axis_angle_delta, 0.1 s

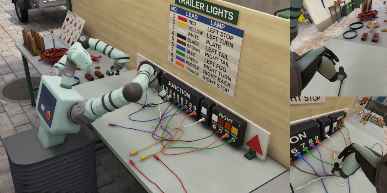R 580 -280 975, 37 26 -89, 16 -96 -22, 7, tips 14 26 90, 15 53 91, 6 37 62. L 528 224 929, 32 31 -90, 82 -55 11, 11, tips 15 -23 90, 14 -57 91, 5 -37 62. Base. Camera -385 -1573 1918, 47 73 -50, 84 -54 0

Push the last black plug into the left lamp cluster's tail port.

right position: -2.2 -2.3 1.1; rotation: 0.65 0.67 0.36 2.8; gripper: 0.7; thumb: 0.0 0.0 0.0; index: 0.0 0.0 0.0; middle: 0.0 0.0 0.0
left position: -0.1 -1.2 -0.9; rotation: 0.11 0.07 0.99 9.1; gripper: 1.2; thumb: 0.0 0.0 0.0; index: 0.0 0.0 0.0; middle: 0.0 0.0 0.1
base: 0.0 0.0 0.0
